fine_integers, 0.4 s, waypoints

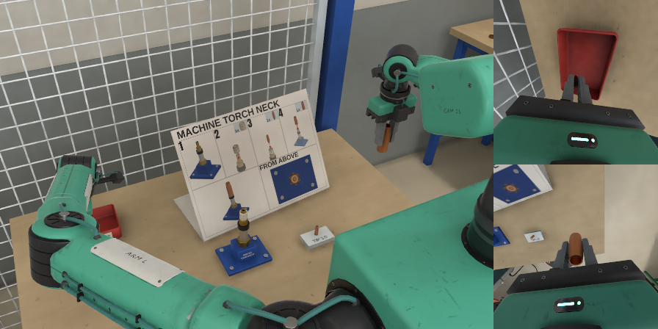R 600 -332 236, 0 -1 -100, 0 -100 1, 26. L 833 415 65, 33 7 -94, -93 16 -32, 9. Base. Camera -156 415 938, 71 -34 -62, -43 -90 0
60037,-33221,23618,31356,-26,-74,2643,83298,41543,6531,-18420,21454,-2388,859,0,0,0

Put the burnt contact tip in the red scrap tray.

60056,-33214,23653,31349,-27,-78,100,83392,41611,3008,-18381,21405,-2451,2359,-5,-2,-4
